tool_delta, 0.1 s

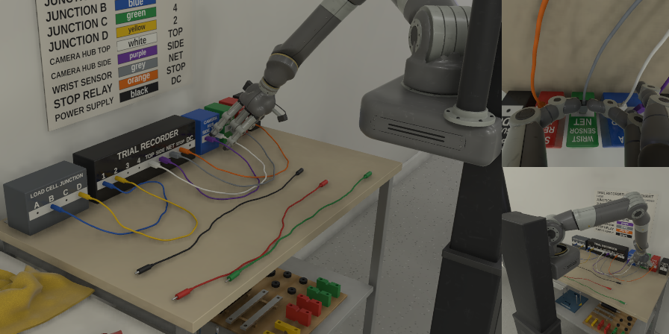R -14 711 1923, -44 86 26, -56 -4 -82, 9, tips 0 -20 159, 30 95 176, 0 13 161, -30 94 177. Base. Camera 761, 1 40 92, 100 -3 0

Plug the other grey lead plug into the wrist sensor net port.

R494500503498500497491t500508495i500499500m500487492r500500500 B500500500
